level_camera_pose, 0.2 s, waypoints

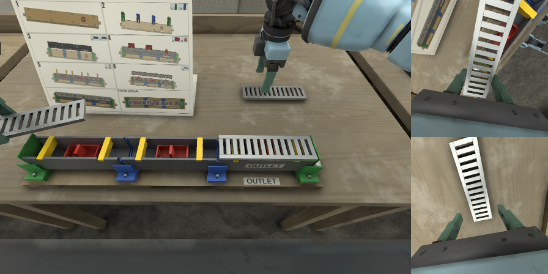R 168 349 443, 0 100 0, -1 0 -100, 80. L -379 271 210, -1 100 0, 32 0 -95, 55. Base. Head 0 56. Camera 415, 0 83 56, 100 0 0
R542587361500600500499500400080 L405568302499600500532500405055 B500500500 E500500

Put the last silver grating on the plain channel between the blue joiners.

R542587361501600500500500400080 L413569303500600500516500401045 B501500500 E499500
